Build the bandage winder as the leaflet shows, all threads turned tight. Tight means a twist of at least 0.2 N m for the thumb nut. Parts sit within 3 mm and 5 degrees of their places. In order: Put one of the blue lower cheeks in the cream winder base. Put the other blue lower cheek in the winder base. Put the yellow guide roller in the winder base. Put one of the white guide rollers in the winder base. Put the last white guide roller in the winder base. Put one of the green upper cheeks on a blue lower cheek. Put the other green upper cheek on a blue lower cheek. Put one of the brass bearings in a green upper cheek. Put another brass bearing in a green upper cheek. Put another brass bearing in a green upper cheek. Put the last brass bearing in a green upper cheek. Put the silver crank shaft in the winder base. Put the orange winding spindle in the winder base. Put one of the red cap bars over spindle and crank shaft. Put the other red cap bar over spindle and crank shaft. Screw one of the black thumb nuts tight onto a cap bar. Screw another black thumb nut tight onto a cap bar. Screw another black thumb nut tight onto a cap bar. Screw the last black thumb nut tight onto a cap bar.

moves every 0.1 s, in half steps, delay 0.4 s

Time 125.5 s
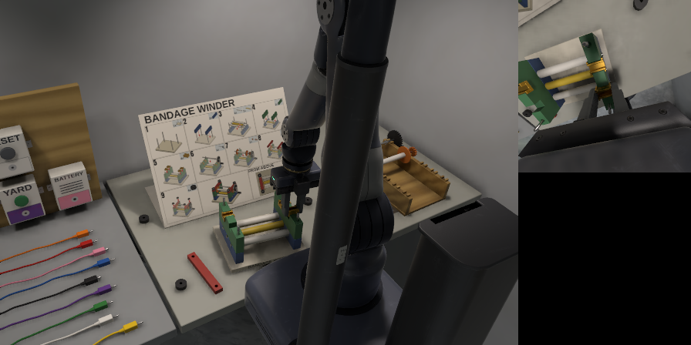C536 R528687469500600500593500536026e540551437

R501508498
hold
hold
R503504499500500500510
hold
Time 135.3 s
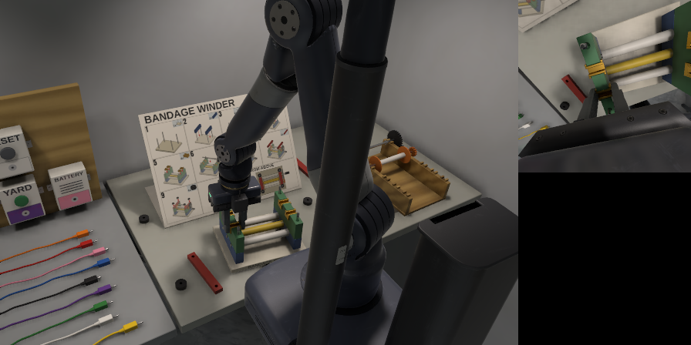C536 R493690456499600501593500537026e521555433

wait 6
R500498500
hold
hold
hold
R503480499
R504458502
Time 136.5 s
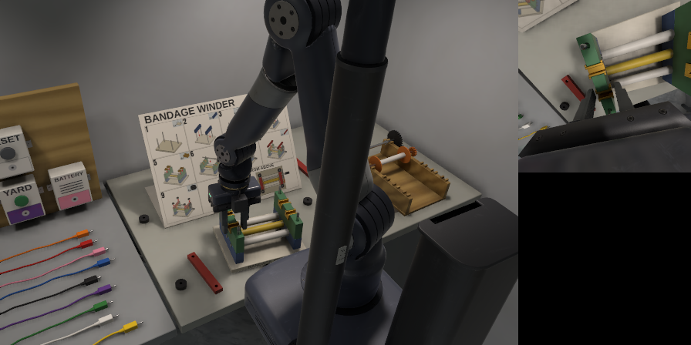C536 R493690456499600501593500537036e520555433

R517438516500506500500
R536430533500512500492
R555446554500520500500
R571470569500526500500
R578490577498530499500
R584502579501530498500
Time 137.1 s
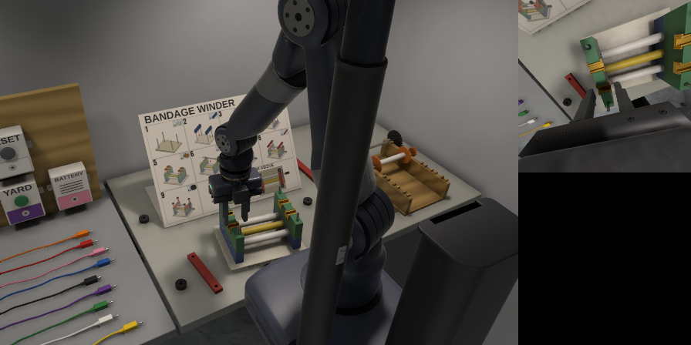C536 R494682458499600501593500536036e528551429

R582508578501528498500
R582508578501530498500
R583508581501530498500
R581508580501530498500
R581510580501530498500
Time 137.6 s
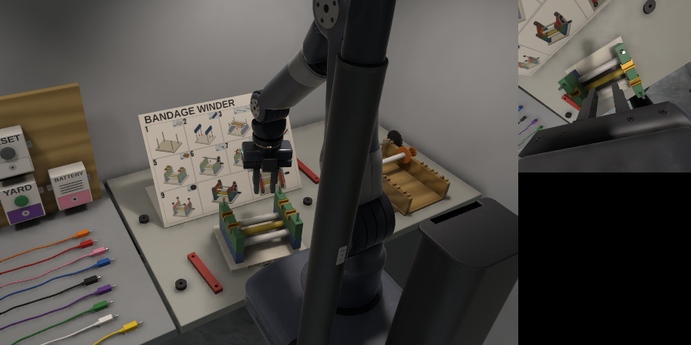C536 R515674477499600501599501510028e539550432

R580510577501528498500
R582508578501530498500
R582508578500530500500
R581510580500530500500
R580510577501528498500
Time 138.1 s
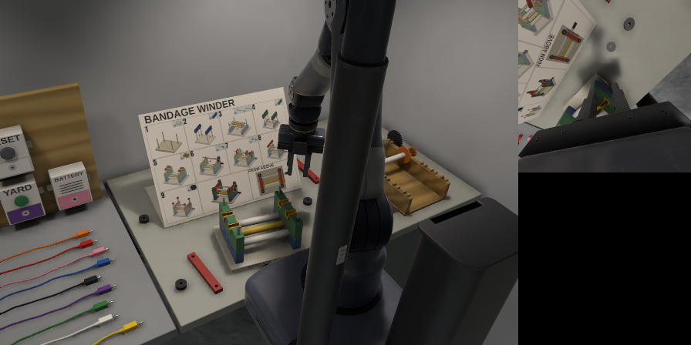C536 R537676499500600500598500482028e545554446

R580508577503528499500
R580506577503530499500
R580506577501530498500
R580508577500530500500
R580508577500530500500
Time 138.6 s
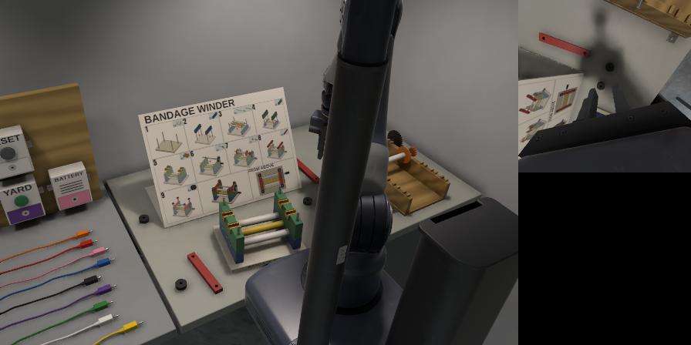C536 R558678520500600500590500456028e555563461

R580508577501528498500
R580508577501528498500
R578508577503530499500
R575510573502528501500
R569512568502526501500
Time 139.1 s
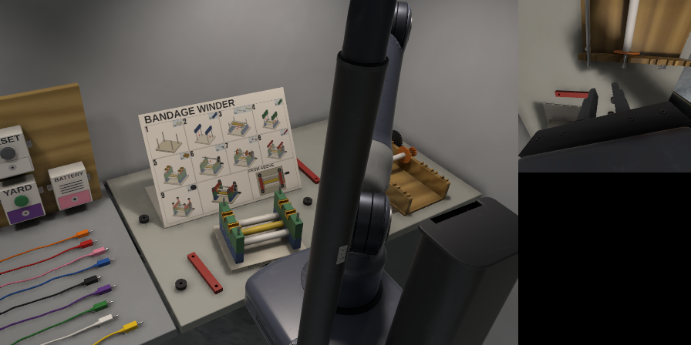C536 R580680542500600500574500433028e566576475

R552516550501520498500
R534516532501512498500
R515508515
R505500504503502499500
hold
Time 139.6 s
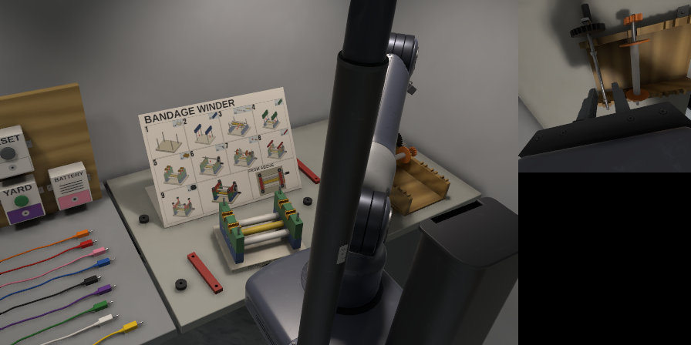C536 R600683561500600500554500416028e576598487

hold
hold
hold
R497498497
hold
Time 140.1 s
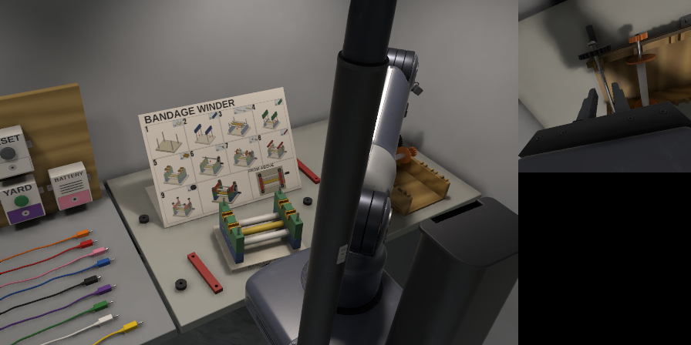C536 R604685564500600500551500414028e577601488

hold
hold
R501510498
R501524498
R501536498
R501540498500498500500
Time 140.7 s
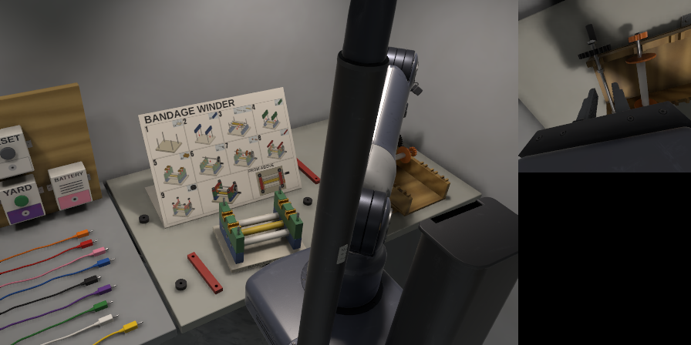C536 R603685564500600501551500414028e577601488

R501538498
R499528497
R499514497
hold
hold
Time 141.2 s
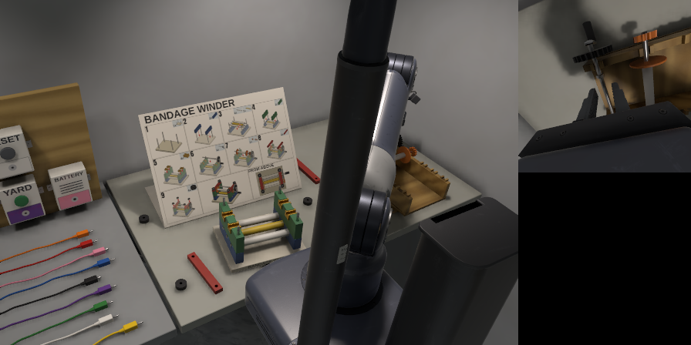C536 R604694564500600500552500414028e578605490

R501498498500500500471
hold
R499498497
hold
hold
hold
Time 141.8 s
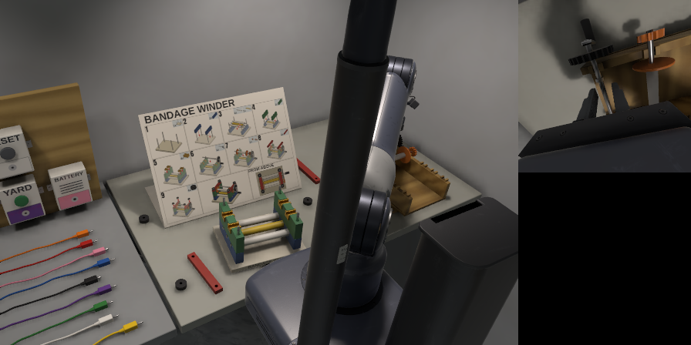C536 R604696564500600500552500414020e578606490

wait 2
R501480498
R499458497
R499432497
R494416493
R484410482500502500500
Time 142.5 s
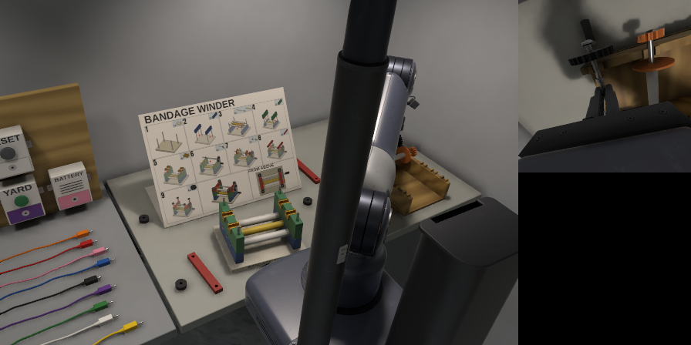C536 R604696564500600500552500414007e578606490

R468418467
R449438450500502500500
R434458435500504500500
R425478425500504500500
R424492424500504500500
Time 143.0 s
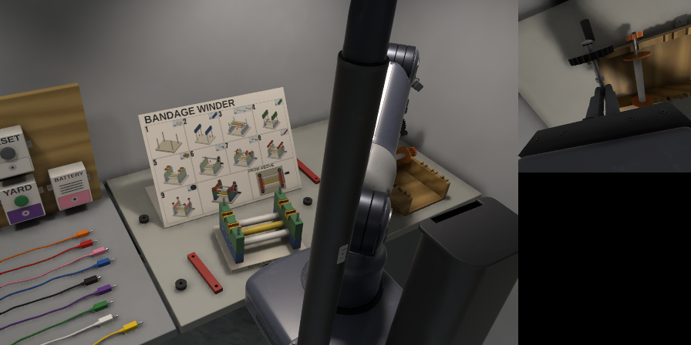C536 R601677562500600500551500414007e574592484

R424500422500504500500
R422504422500504500500
R422504422500504500500
R421502421498506499500
R422502423
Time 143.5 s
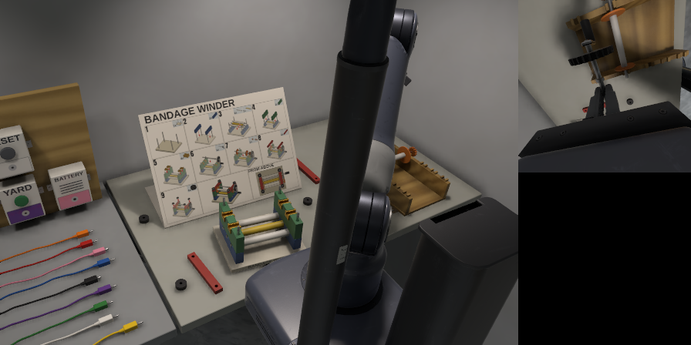C536 R585670546500600501549501413007e566574473

R424504424499504502500
R424504422499504502500
R424502422500504500500
R422502423500504500500
R422504423500504500500
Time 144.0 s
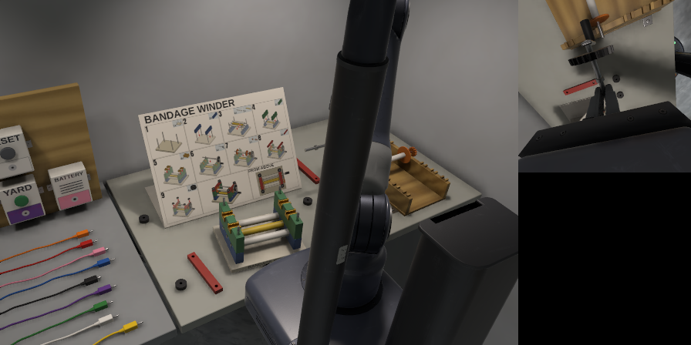C536 R561672523501600501545500411007e554560456

R424504424500504500500
R424504424499504502500
R424504424499504502500
R424504422500504500500
R425508425500504500500
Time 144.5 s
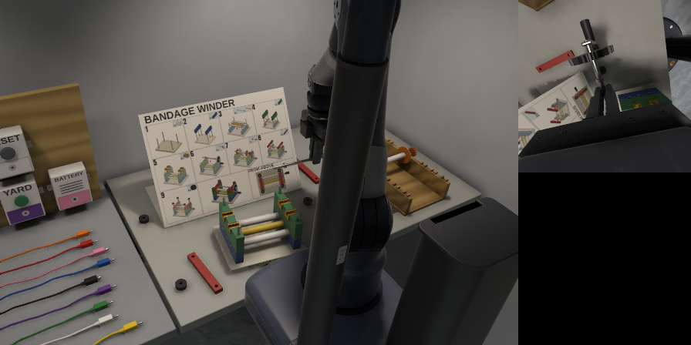C536 R542673504501600501541501409007e547554445

R432510434499504502500
R449514450
R468516469499502502500
R485512485
hold
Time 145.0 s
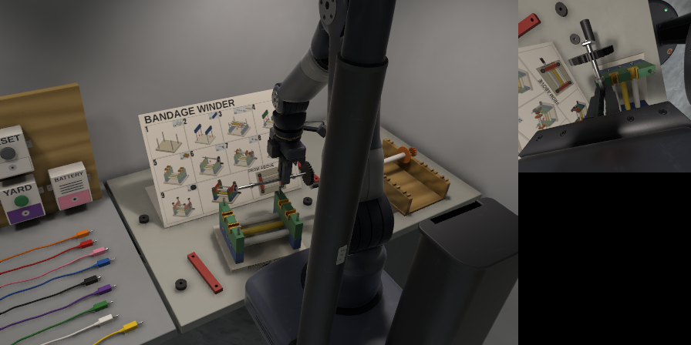C536 R519676481500600501538501407007e539550433

hold
hold
hold
hold
R504500502
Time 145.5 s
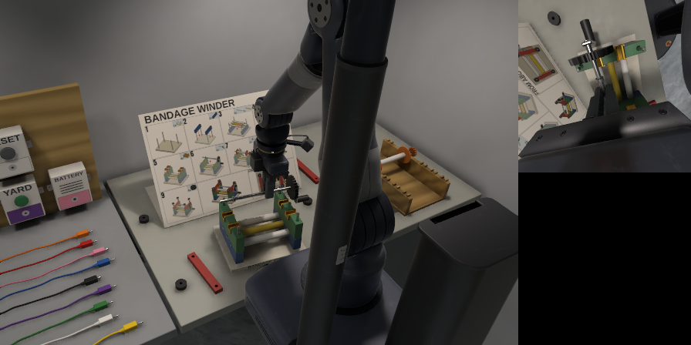C536 R513678475499600501536501407007e537551433

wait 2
R500498500501500498500
hold
R502500501
R504512500
R505528498
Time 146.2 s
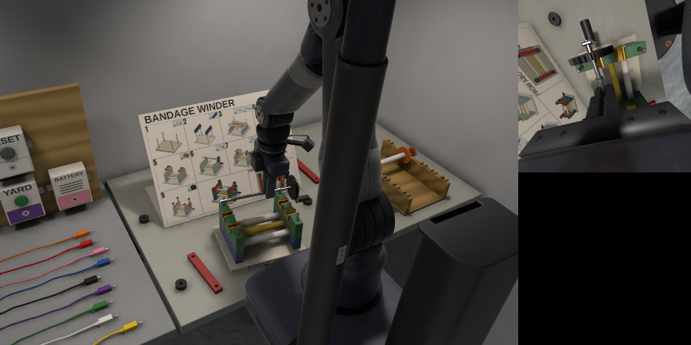C536 R513679476499600501536501407007e536551433

R504538500
R503542499
R503536499
R503526499
R502512501
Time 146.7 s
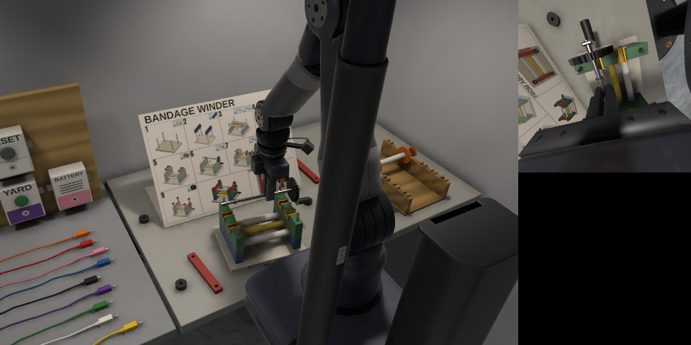C536 R514683476500600501536501407007e534553438

hold
hold
hold
R501500498500500500511
hold
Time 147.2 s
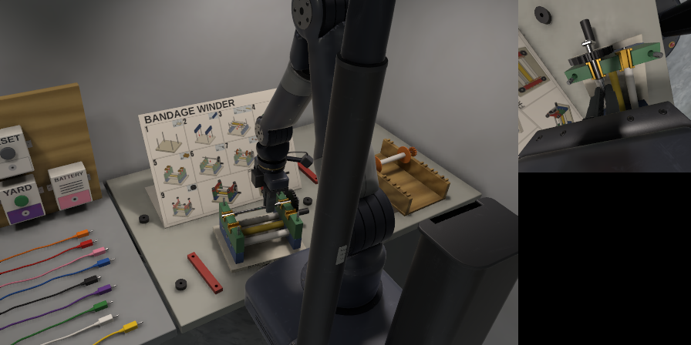C536 R514690476500600501536501407007e531555444

hold
hold
hold
hold
R502480501
R505458504
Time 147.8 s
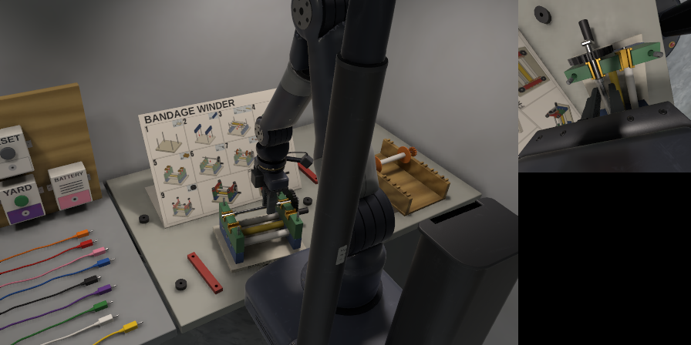C536 R514690476500600501536501407018e531555444

R519438512500498500500
R538432527500498500516
R562448544500496500500
R580472558
R590492564498496499500
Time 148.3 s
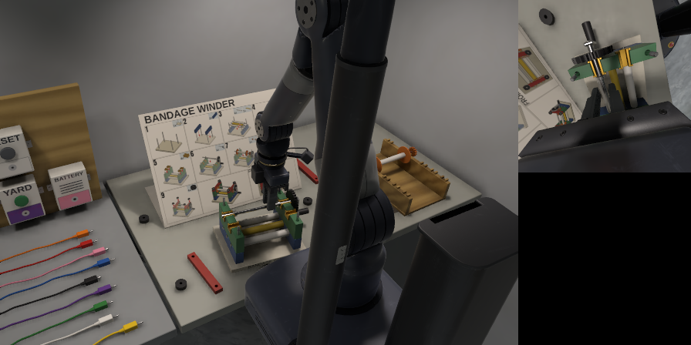C536 R514686476500600501536501407018e533553440

R592502565500496500500
R594508566501496498500
R592508565501494498500
R592510565501494498500
R594510566501496498500
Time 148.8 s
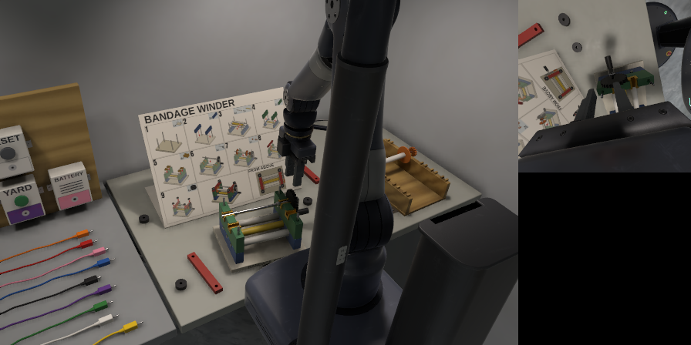C536 R531674488500600500539500408034e543551436

R592510565501496498500
R590510564500496500500
R592510565500496500500
R590508564501494498500
R590508564
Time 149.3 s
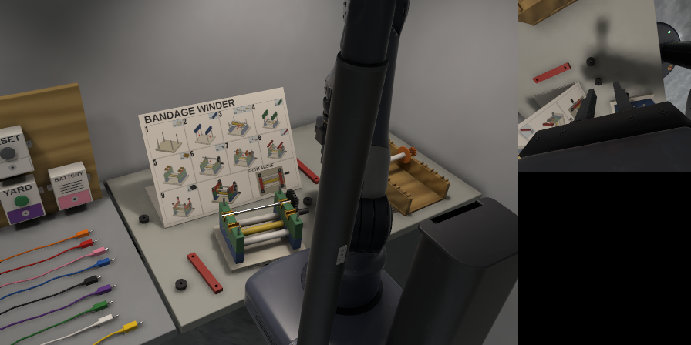C536 R559677508500600500544500410034e554557452

R590508564501496498500
R590508564501496498500
R588508563502496501500
R584512559502496501500
R579514555501496498500
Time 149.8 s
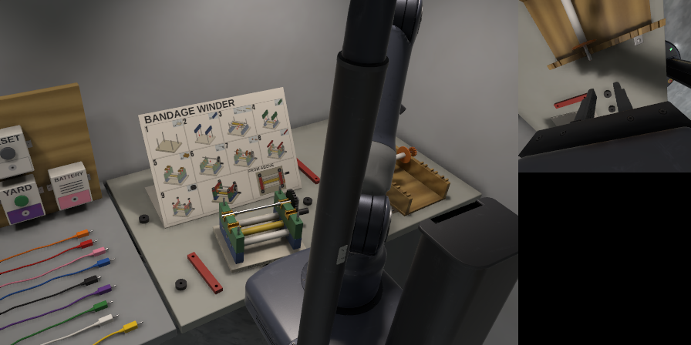C536 R583679526500600500547500412034e567568465

R561518541501496498500
R537518525
R517510511
hold
hold
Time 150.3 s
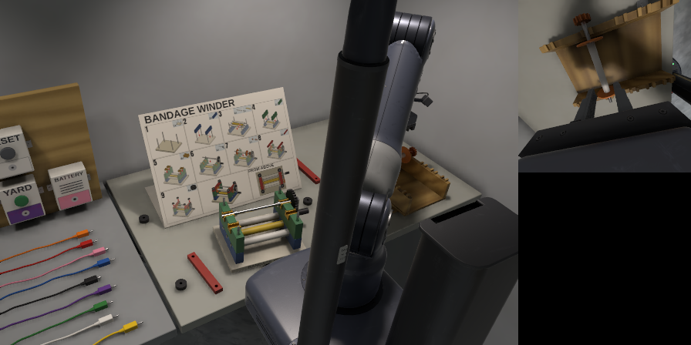C536 R606682542500600500551500414034e578582476

hold
hold
hold
R497498497
hold
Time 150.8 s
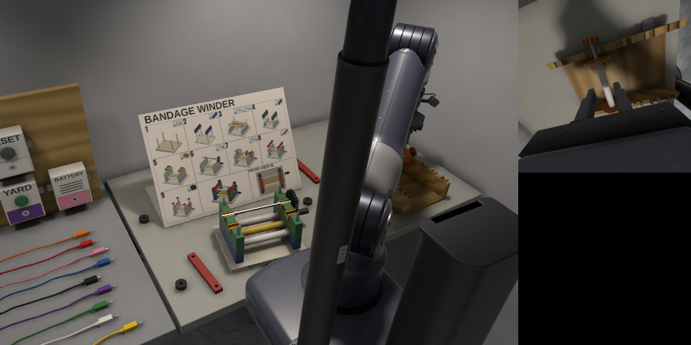C536 R610684545500600500551500414034e580585477

hold
hold
R499514497
R497530497
R497540497
R496542498
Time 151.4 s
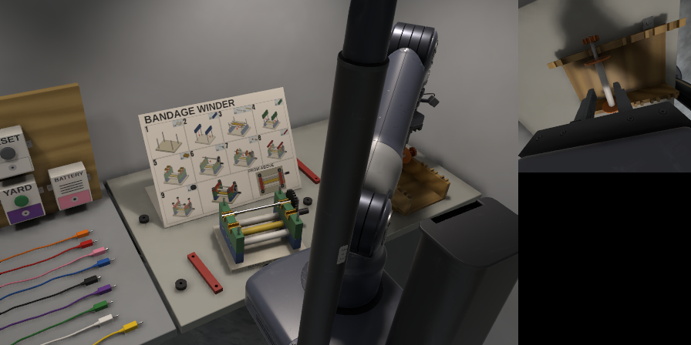C536 R609684544500600501551500414034e579584477

R497540497
R499530497
R501516498
hold
hold
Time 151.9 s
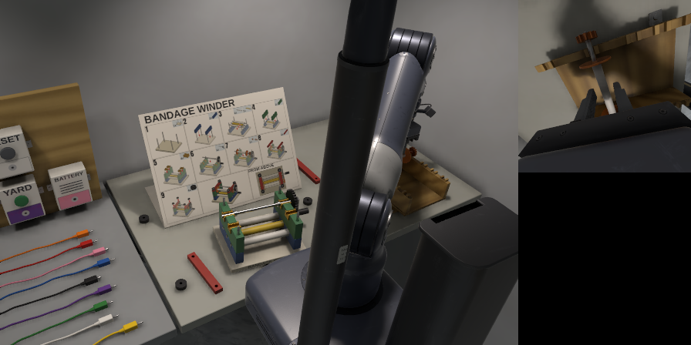C536 R609694544500600500551500414034e580589480

R499498497500500500466
hold
hold
hold
hold
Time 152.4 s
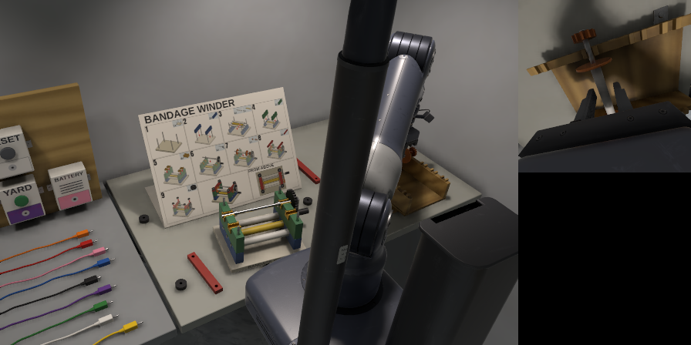C536 R609697544500600500551500414032e581590481

hold
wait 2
R500480500
R498460499
R492438492
R481428483
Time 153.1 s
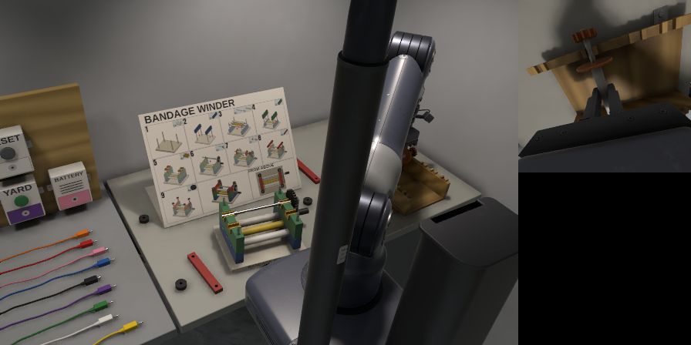C536 R609697544500600500551500414015e581590481

R462436467500502500500
R439452448
R425468436500504500500
R421478434500504500500
R420484432500504500500
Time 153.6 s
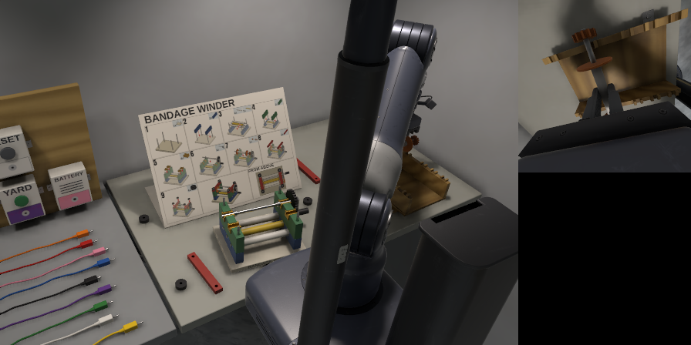C536 R605682541500600501551500414015e577580474

R419486431499504502500
R419486431499504502500
R419486431500504500500
R419486431498504499500
R419486431497504501500
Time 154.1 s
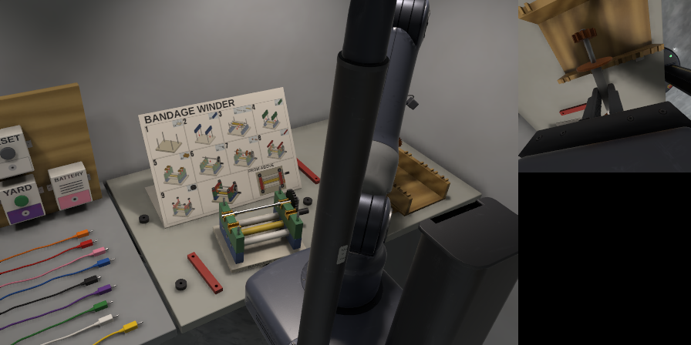C536 R583676523501600501548501412015e565564461

R420488432499504502500
R420488432
R419486431500504500500
R418486433499504502500
R418486433499504502500
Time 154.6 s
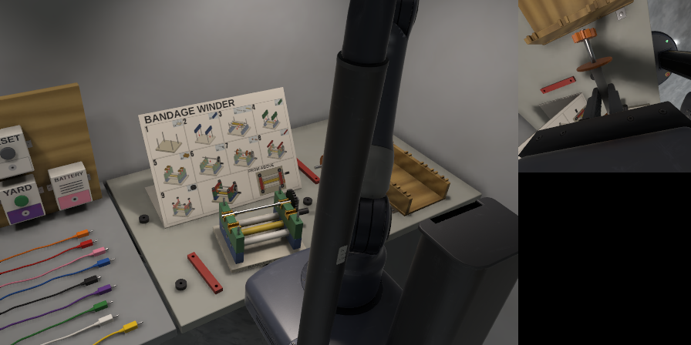C536 R563674506501600500545500410015e556556449

R419486431499504502500
R417488430499504502500
R420488433499504502500
R418492433499504502500
R420502433497504501500
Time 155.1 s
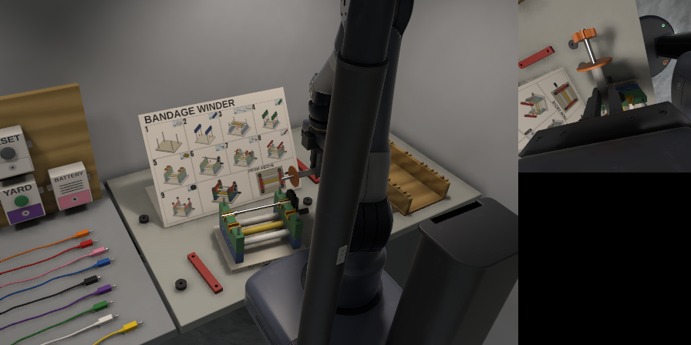C536 R541671487501600501541501409015e548550433

R428522439498504499500
R439538450499504502500
R463544469499502502500
R483540489
R496524498
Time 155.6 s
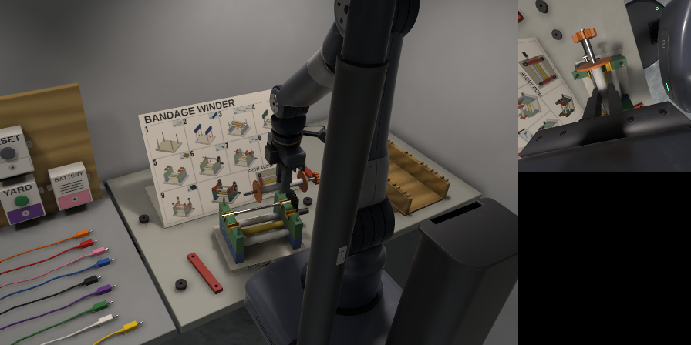C536 R518671467501600501538501407015e543547421

hold
hold
hold
hold
hold
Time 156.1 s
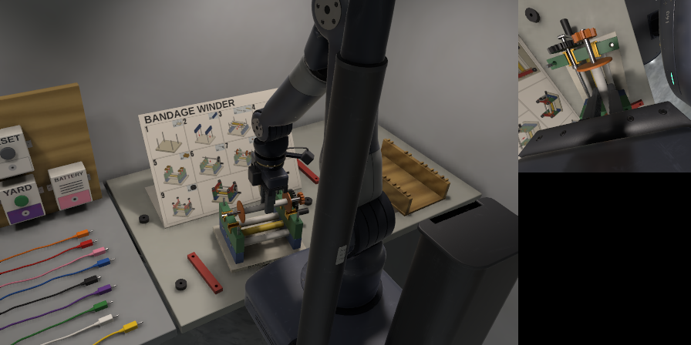C536 R512679463500600500537500407015e538549427

R501500503
hold
R502500501
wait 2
R502512501
R502528501
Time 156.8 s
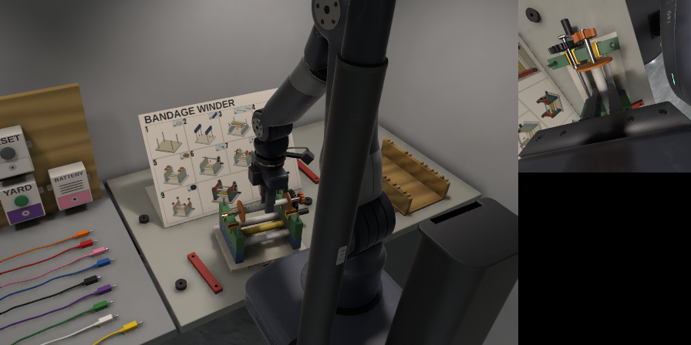C536 R512679463500600501537501407015e538549427

R500538500
R501540498
R503538499
R504536500
R504536500
R504530500
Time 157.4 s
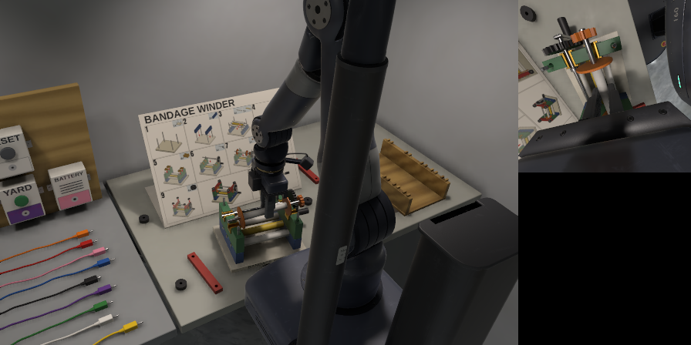C536 R512684464501600501537500407016e534551432

hold
hold
R504512500
R504498500
R504482500
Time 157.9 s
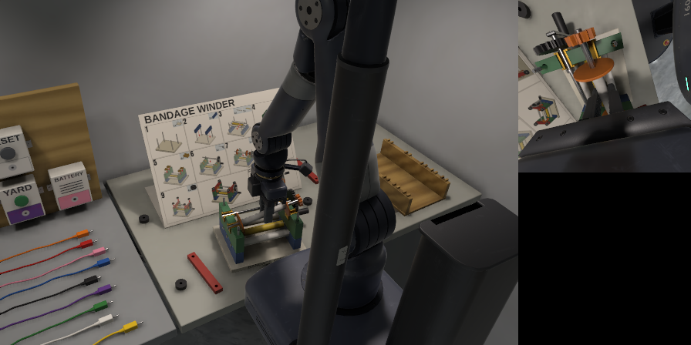C536 R512687463499600501537501407015e532552435

R504468500
R503462499
R500468500
R500480500
hold
hold
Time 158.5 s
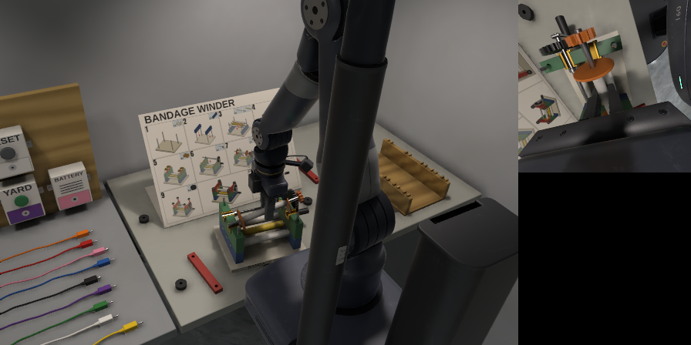C536 R513683463500600501537501407015e536550429

hold
R499514502500498500500
R501528503500496500500
R502536501500496500500
R502538501
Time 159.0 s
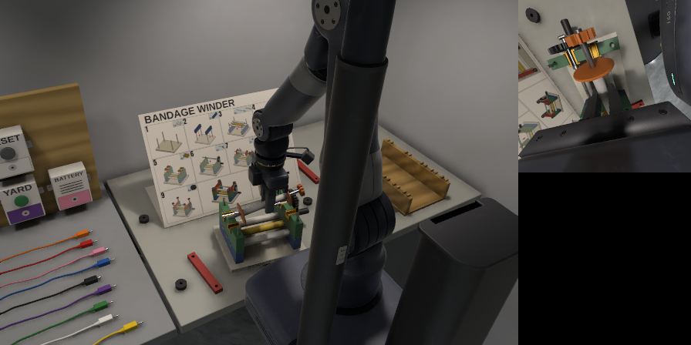C536 R512679463500600501537500407015e538549427

R500534500
R501524498
R504524500
hold
hold
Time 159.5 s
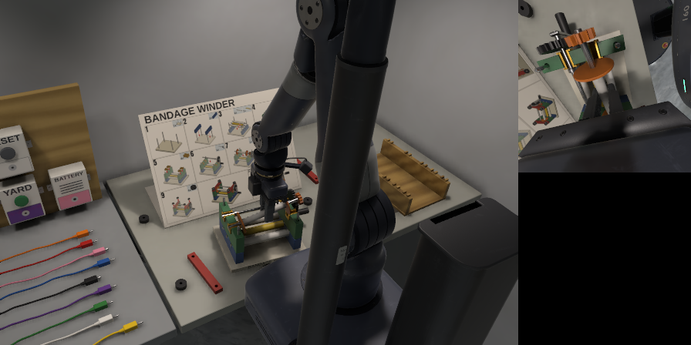C536 R512687464500600501539501408015e532552435

R502516501
R501510503
R501508503
R500508500
R501508498
R502508496
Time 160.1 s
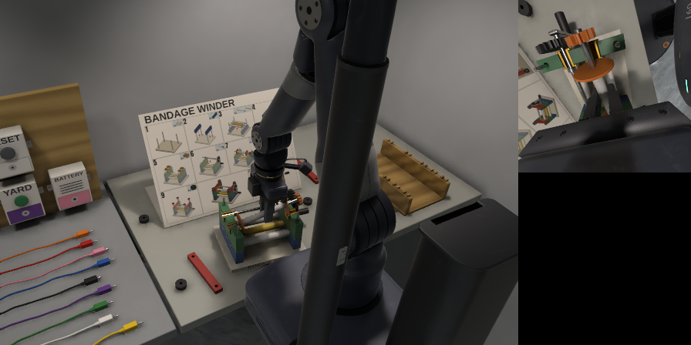C536 R512687464500600501539501408015e532552435

R504508495
R506508496
R507508499
R506508500
R506508502
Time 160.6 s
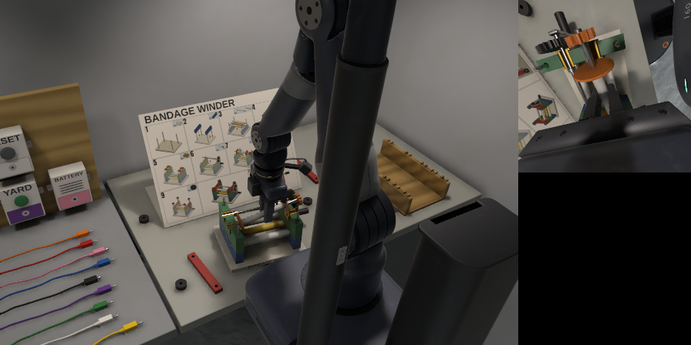C536 R512687464500600501539501408015e532552434

hold
R504510502
R502512501
hold
hold
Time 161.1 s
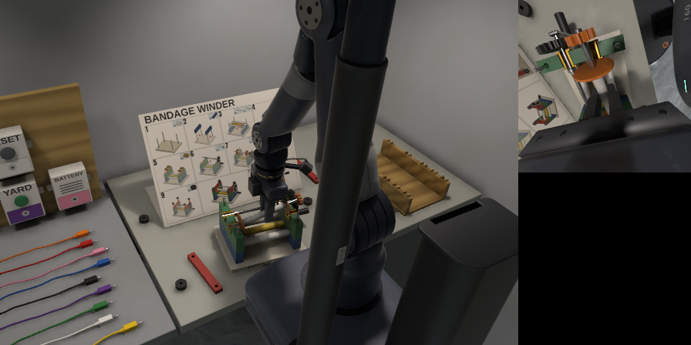C536 R512687464500600501539501408015e532552435

R503496499
R503480499499500502500
R501470498495502511500
R498468499491502520500
R498480499490502524500
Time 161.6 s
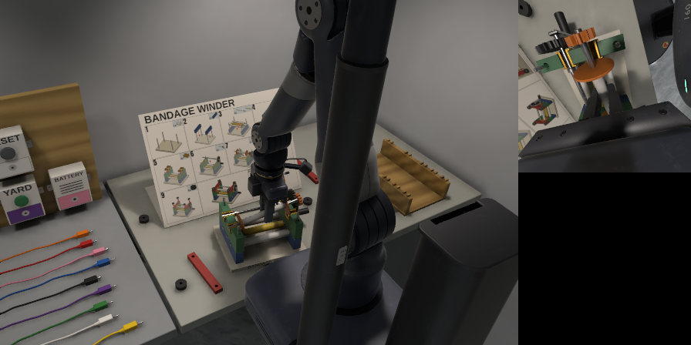C536 R512687464500600501539501408015e532552434

R498492499490502524500
R498498499493502517500
hold
hold
hold
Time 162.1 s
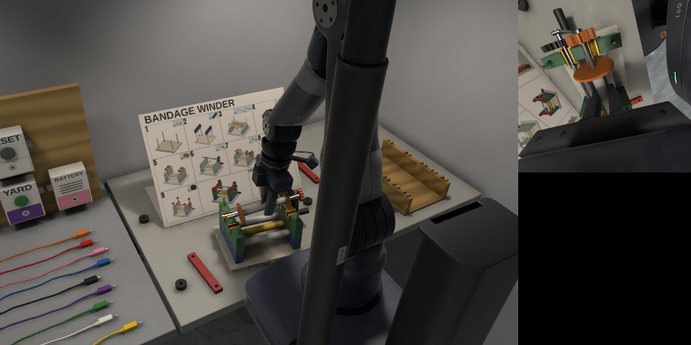C536 R512681463485599495537500407015e539550431

hold
hold
R503500499
hold
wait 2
R501508498
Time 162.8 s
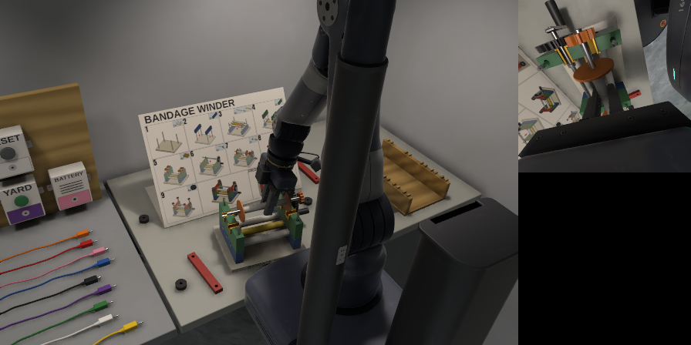C536 R511681463480598493537500407015e540550431

R501518498
R501522498
R500518500
hold
R503502499
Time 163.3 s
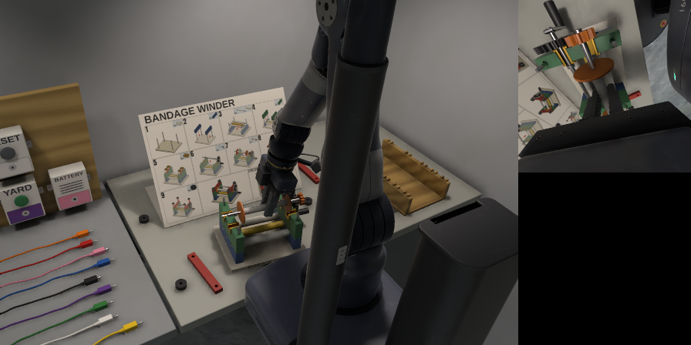C536 R512682463480598493537500407015e539550432

R503500499
hold
R500502500501500498500
R502514501
R502526501
